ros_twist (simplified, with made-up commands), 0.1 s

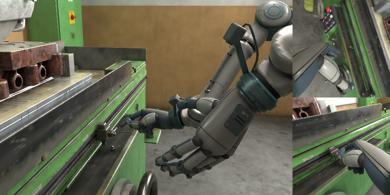R 716 -18 816, 65 50 -57, 69 -71 15, 0, tips 33 78 94, 18 100 119, 5 29 74, -8 26 69, -19 29 64. L 520 257 961, 79 -45 -41, -10 -76 64, 93, tips 15 10 122, 21 -103 119, 4 -105 123, -13 -106 119, -28 -102 98. Camera 421 694 1155, 31 -91 -28, -95 -32 1

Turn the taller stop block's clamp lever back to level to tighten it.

right_twist: {linear: {x: -0.161, y: -0.014, z: 0.094}, angular: {x: 0.00, y: 0.00, z: 0.00}}
right_gripper: {position: 0.000}
right_thumb: {thumb_x: 0.000, thumb_y: 0.000, thumb_z: 0.000}
right_index: {index_x: 0.039, index_y: 0.031, index_z: -0.011}
right_middle: {middle_x: 0.000, middle_y: 0.000, middle_z: 0.000}
right_ring: {ring_x: 0.000, ring_y: 0.000, ring_z: 0.000}
right_little: {little_x: 0.000, little_y: 0.000, little_z: 0.000}
left_twist: {linear: {x: 0.000, y: -0.001, z: 0.000}, angular: {x: 0.00, y: 0.00, z: 0.00}}
left_gripper: {position: 0.093}
left_thumb: {thumb_x: 0.000, thumb_y: 0.000, thumb_z: 0.000}
left_index: {index_x: 0.000, index_y: 0.000, index_z: 0.000}
left_middle: {middle_x: 0.000, middle_y: 0.000, middle_z: 0.000}
left_ring: {ring_x: 0.000, ring_y: 0.000, ring_z: 0.000}
left_little: {little_x: 0.000, little_y: 0.000, little_z: 0.000}
